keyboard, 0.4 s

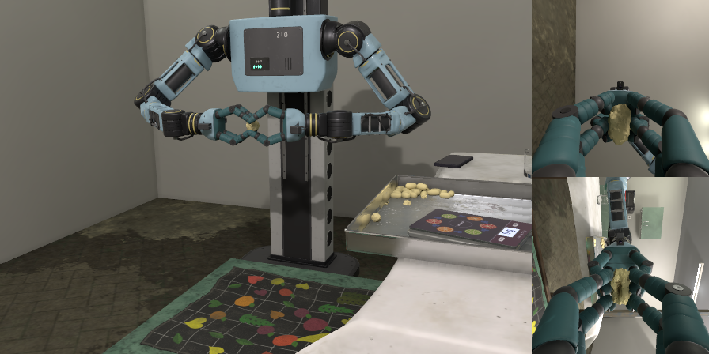R -49 185 1395, 94 0 -33, 0 -100 0, 16, tips 19 -16 131, 19 17 131, -19 17 131, -19 -17 131. L -38 184 1375, -100 0 8, 0 -100 0, 14, tips 19 15 131, 19 -15 131, -19 -18 132, -19 18 132. Camera 619, -1 23 97, 100 3 0

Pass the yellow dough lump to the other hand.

R> z24 thumb 0 -14 1 index 0 13 1 middle 0 12 0 ring 0 -13 0 L> middle 0 2 -1 ring 0 -2 0
